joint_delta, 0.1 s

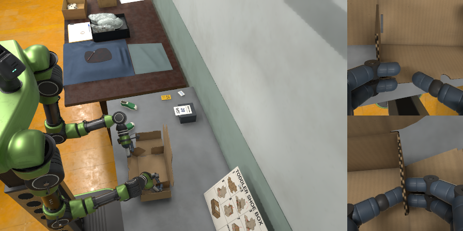R joints -10 -16 103 42 -48 72, 502 -113 48, 64 -5 -76, -8 -100 0, 0, tips 0 -8 129, 12 7 130, -12 8 130. L joints 1 -18 116 55 -94 85, 372 101 94, 15 -26 -95, -13 -96 24, 15, tips 0 17 129, 12 -14 129, -12 -16 130. Torso joints 702. Base. Camera 375 -738 1444, 18 61 -77, 97 -25 3

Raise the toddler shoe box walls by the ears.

R500501497500500500500t500506497i500495499m500495497 L495539467501497511501t500500500i500498502m500500500 B500500500
